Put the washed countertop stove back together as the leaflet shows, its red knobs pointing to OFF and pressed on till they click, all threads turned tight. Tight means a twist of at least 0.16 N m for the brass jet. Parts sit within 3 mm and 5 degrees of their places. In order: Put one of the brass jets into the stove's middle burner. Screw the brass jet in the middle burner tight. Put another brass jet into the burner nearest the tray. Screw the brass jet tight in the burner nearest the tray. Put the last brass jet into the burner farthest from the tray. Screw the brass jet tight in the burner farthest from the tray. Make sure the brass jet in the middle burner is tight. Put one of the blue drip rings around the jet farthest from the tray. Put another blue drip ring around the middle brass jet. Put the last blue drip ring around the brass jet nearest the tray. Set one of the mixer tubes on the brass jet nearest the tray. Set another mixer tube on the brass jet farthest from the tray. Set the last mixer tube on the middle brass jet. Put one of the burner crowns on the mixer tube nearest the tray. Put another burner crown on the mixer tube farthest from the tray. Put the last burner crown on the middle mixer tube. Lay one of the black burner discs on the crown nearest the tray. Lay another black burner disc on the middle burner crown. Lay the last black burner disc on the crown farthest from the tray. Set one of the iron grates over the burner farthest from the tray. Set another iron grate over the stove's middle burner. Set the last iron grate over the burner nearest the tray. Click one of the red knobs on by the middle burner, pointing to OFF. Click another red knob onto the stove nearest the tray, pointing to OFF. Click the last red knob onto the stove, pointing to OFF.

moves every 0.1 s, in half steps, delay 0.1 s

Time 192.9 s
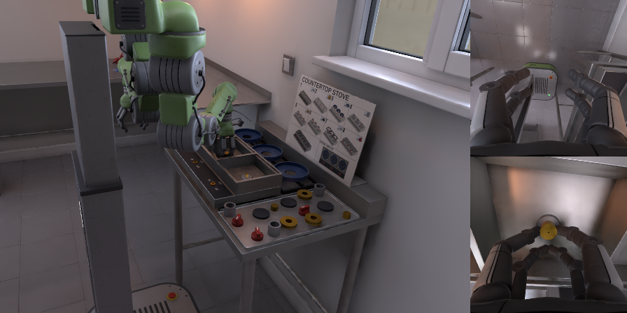C525 R497665600500600499541499409018t518483646i518517646m482504645r482495645e479610527 L401652630500600500588500548060t518538647i518462646m482462646r482538646e430608562

R497498509502578499500
R498498508502578499500
R501498509500576500500
R501498509500576500500
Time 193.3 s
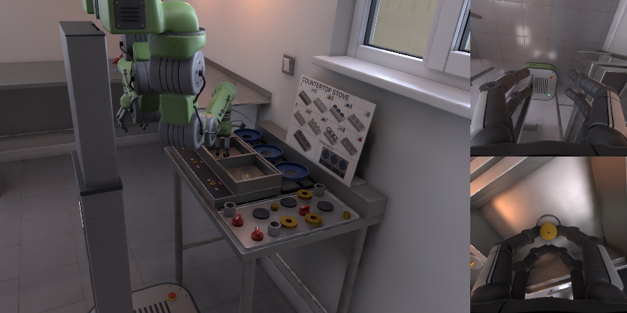C525 R496665603500600499488499401018t518483646i518517646m482504645r482495645e479612529 L401652630500600500588500548060t518538647i518462646m482462646r482538646e430608562

R503496508500576500500
R504498507500576500500
R507498507500576500500
R506498506502578499500
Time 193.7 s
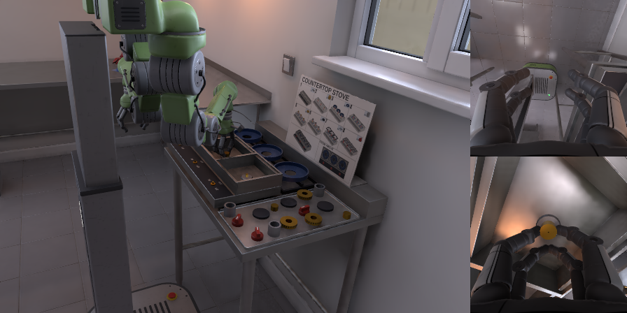C525 R497666605499600499433499426018t518483646i518518646m482504645r482495645e480612531 L401652630500600500588500548060t518538647i518462646m482462646r482538646e430608562

R508498504502572499500
R507498503500564500500
R507498503500558500500
R507498500500556500500
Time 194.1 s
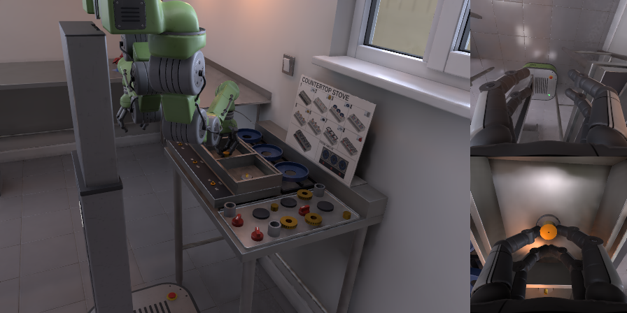C525 R499666606499600500408499461018t518483646i518517646m482504645r482495645e481613533 L401652630500600500588500548060t518538647i518462646m482462646r482538646e430608562

R507498500500552500500
R506498498500548500500
R506498498500546500500
R506498498500546500500
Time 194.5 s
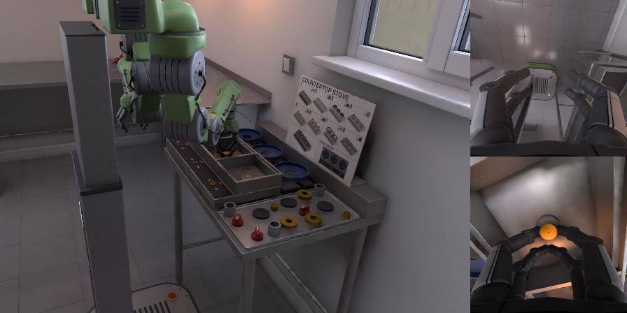C525 R501666607499600500400499496019t517483646i518518646m482504645r482495645e482614533 L401652630500600500588500548060t518538647i518462646m482462646r482538646e430608562

R503498498500538500500
R503498498500526500500
R502498499500520500500
R501498497500518500500t502529485i499459475
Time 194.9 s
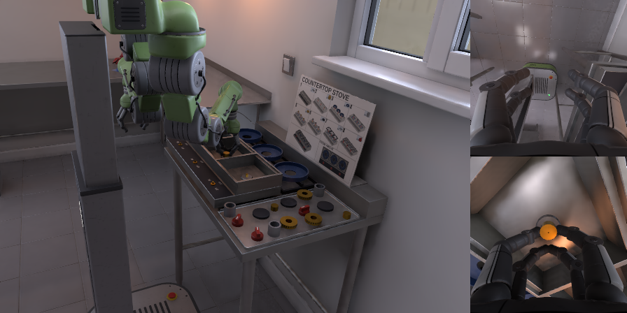C525 R502666607499600500402499518019t516483646i518518646m482504645r482495645e482614533 L401652630500600500588500548060t518538647i518462646m482462646r482538646e430608562

R500498493500516500500i499459474
R500498493500516500500i499459475
R502498492500522500500t502529485i498459475
R503498491500534500500i498459475
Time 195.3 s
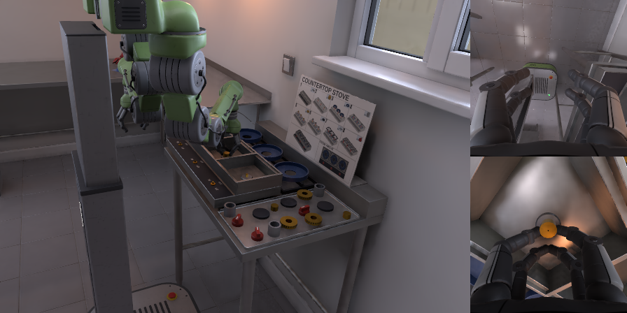C525 R502665607499600500405499530018t517483646i518517646m482504645r482495645e482614533 L401652631500600500588500548060t518538647i518462646m482462646r482538646e430608562

R503498491500536500500i498459475
R502498492500528500500i498459475
R500498493500518500500i498459475
R501498494500516500500i498459474
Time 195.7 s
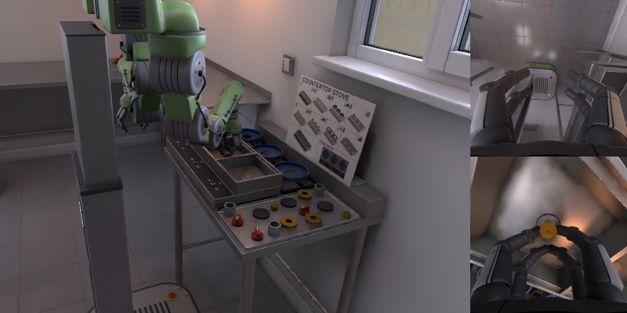C525 R503665606499600501413499549018t518483646i518517646m482504645r482495645e482615533 L401652630500600500588500548060t518538647i518462646m482462646r482538646e430608562

R501500494500516500500i498459474
R501498494497516499500i498459475
R501498494497516499500i498459475
R501498497500516500500i498459474
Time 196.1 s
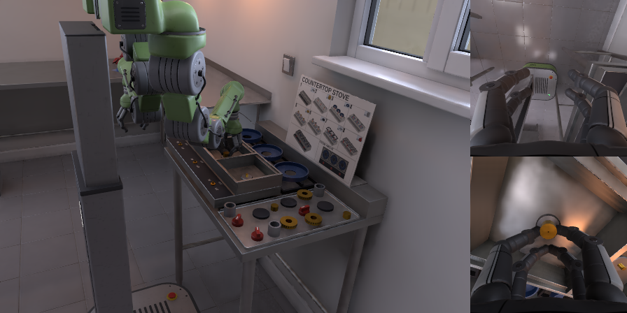C525 R503665606500600500418500557019t517483646i518518646m482504645r482495645e483615533 L401652630500600500588500548060t518538647i518462646m482462646r482538646e430608562

R502498496503518501500i498459474
R501498494500518500500i498459474
R497500492500516500500i497459474
R497498492500516500500t501528485i497459474
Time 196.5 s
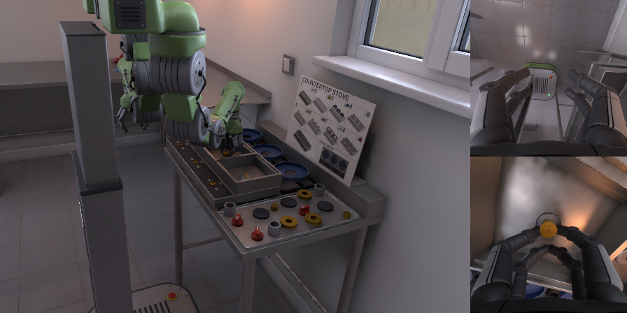C525 R504665606500600500425500566018t518483646i518517646m482504645r482495645e483615533 L401652631500600500588500548060t518538647i518462646m482462646r482538646e430608562

R496498491500524500500i497459474
R498500489498534501500i497459474
R499500488498542501500i497459474
R498500487499546503500i497459474
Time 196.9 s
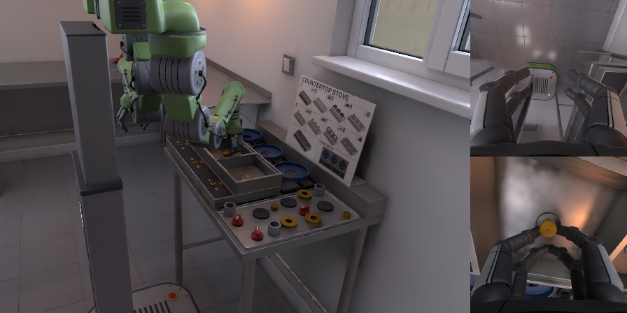C525 R505665606500600500439500579018t517483646i518517646m482504645r482495645e483616532 L401652631500600500588500548060t518538647i518462646m482462646r482538646e430608562

R498498497500498500500i497459474
Ri497460475
Ri497460475
Rt501525487i497461475
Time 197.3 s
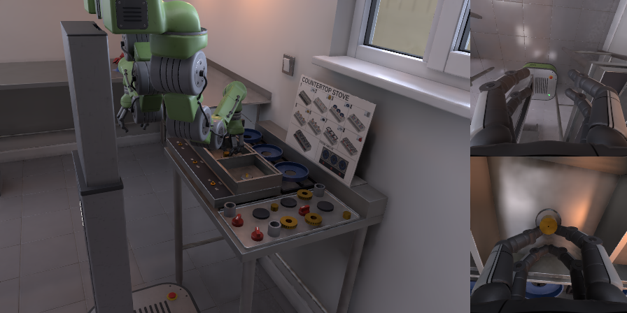C525 R506665606501600501442500581014t518486645i518516645m482504645r482495645e483616533 L401652631500600500588500548060t518538647i518462646m482462646r482538646e430608562

Ri497461475
Ri497461475
Ri497461475
R492498491500506500500i497461475
R491498489500518500500i497461475
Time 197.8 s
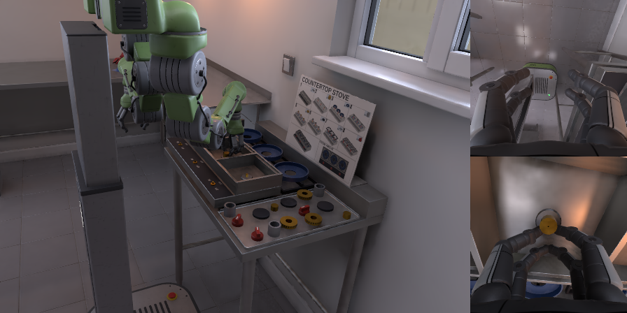C525 R506665606501600501443500582014t518486645i518515645m482504645r482495645e483616532 L401652631500600500588500548060t518538647i518462646m482462646r482538646e430608562

R492498488499526503500i497461475
R492498488499526503500i496461475
R491498489499520503500i496461475
Ri496461475
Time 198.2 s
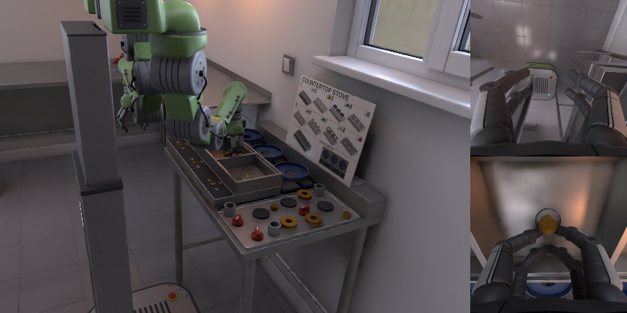C525 R507665605501600501458500591013t517486645i518515645m482504645r482495645e483617532 L401652631500600500588500548060t518538647i518462646m482462646r482538646e430608562

Ri496461475
Rt502524487i496462475
R497496495500500500500i496462475
Rt501525486i500463477
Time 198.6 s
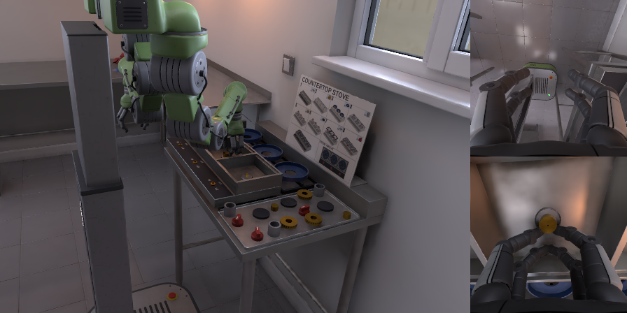C525 R508665606502600501459500591006t518489644i518511644m482504645r482495645e484617532 L401652631500600500588500548060t518538647i518462646m482462646r482538646e430608562

hold
Rt501516491i500473482m500460470r500540470
Ri500474483
hold
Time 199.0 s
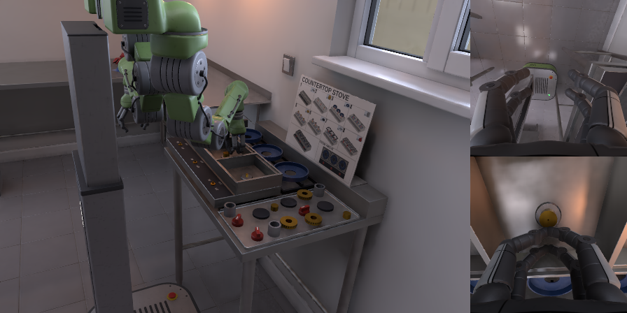C525 R509664606502600502460499592000t518495642i518503641m482504646r482495645e484616532 L401652631500600500588500548060t518538647i518462646m482462646r482538646e430608562

Rt500518489i500474483m500461470
R479504490t500513491i500481487m500469476r500532477
R474504491498498504500t500498499i500500499m500492492r500509493
R472506490t501483503i500519505m500517500r500484500
Rt501480503i500525506m500523501r500478501
Ri500530507m500522503r500479503
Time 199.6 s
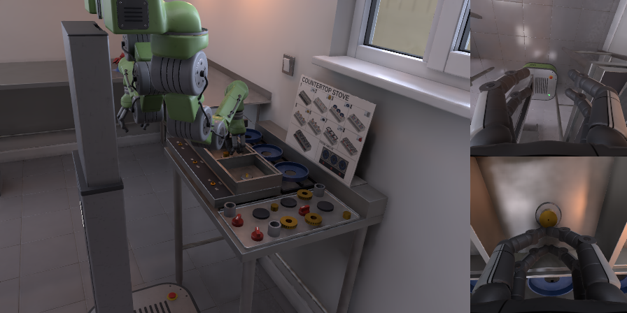C525 R509665606502600501460500592002t518485644i518504640m482509644r482490644e484616532 L402652631500600500588500548060t518538647i518462646m482462646r482538646e430608562

Rt500492501i500532508m500513502
Rt500499501i500534508r500496501
Ri500536508m500501500
Ri500539508m500499500r500501500
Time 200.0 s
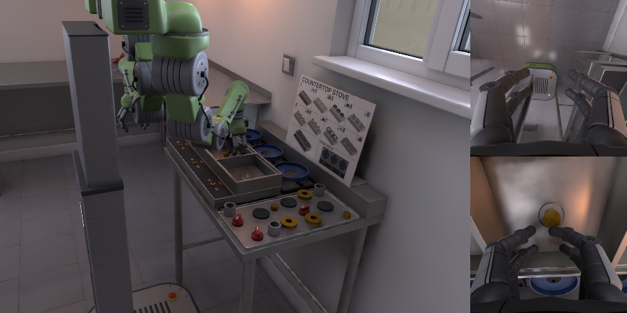C525 R510664605502600501460500592019t519473646i518508641m482527647r482473647e484616532 L402652630500600500588500548060t518538647i518462646m482462646r482538646e430608562

Rt500501500i500542507
Ri500545507
Rt500501500i500548506m500499500r500501500
R468506499i500551505
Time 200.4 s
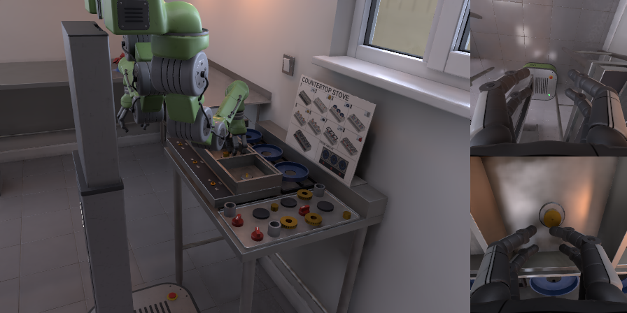C525 R510664604502600501460500591019t519474646i518510642m482526647r482474647e484616532 L402652630500600500588500548060t518538647i518462646m482462646r482538646e430608562

Rt500501500i500553504m500499500r500501500
R478498500i500531501m500499500r500501500
R497476499i500483499
R516462487i500469500
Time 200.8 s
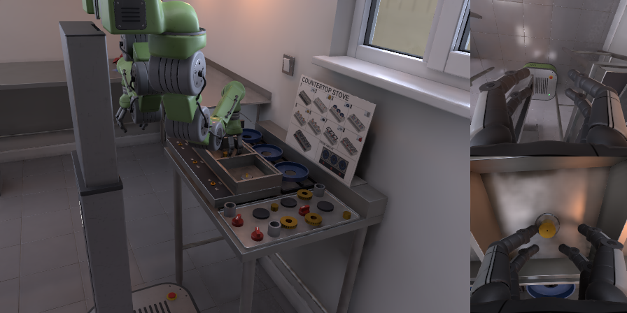C525 R504663605501600500459500591062t519475646i518554648m482525647r482475647e483616532 L399652631500600500588500548060t518538647i518462646m482462646r482538646e430608562

R533448473t500501500i500482500m500499500r500501500
R551450454500498500500t500506500i500512498m500494500r500507500
R567458438t500511500i500513499m500489500r500511500
R578472426498498501500t500505500i500504499m500495500r500505500
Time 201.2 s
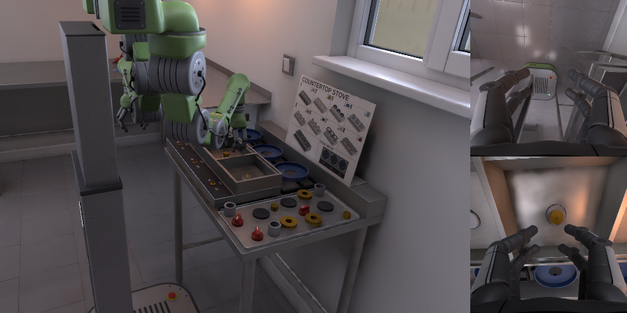C525 R513655598501600501458499591046t519478647i518541648m482522647r482478647e487614528 L401652630500600500588500548060t518538647i518462646m482462646r482538646e430608562

R584480420498498501500t500505500i500491499m500495500r500506500
R585490419t500502500i500489500m500497500
R588496420497498499500i500488500
R588498420497496499500i500488500
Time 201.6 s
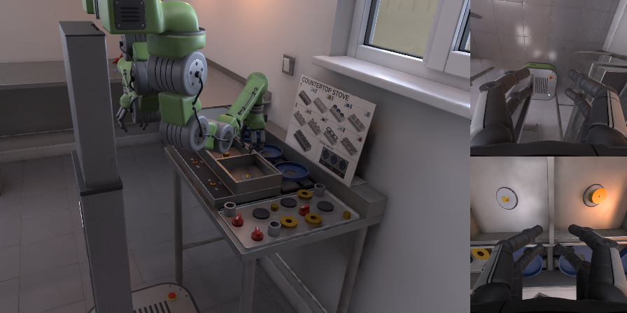C525 R530651583500600501457499590035t519485647i518536647m482516647r482485647e493614519 L401652630500600500588500548060t518538647i518462646m482462646r482538646e430608562

R587498421i500488500
R585500419i500487500
R584500420500498500500i500487500
R585500422t500502499i500498499m500497499r500503499
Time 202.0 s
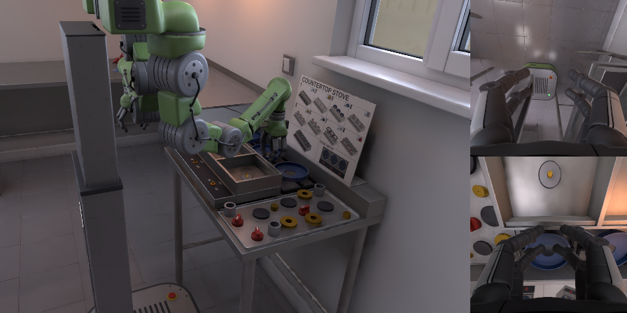C525 R550651565499600501455499589019t519486647i518521647m482514647r482486647e499613513 L401652630500600500588500548060t518538647i518462646m482462646r482538646e430608562

R587500421499498498500t500506498i500495498m500491497r500509497
R587502421t500500501i500496500m500500501r500499500
R585504422497498499500t500498501m500502501r500497501
R585504422t500497501
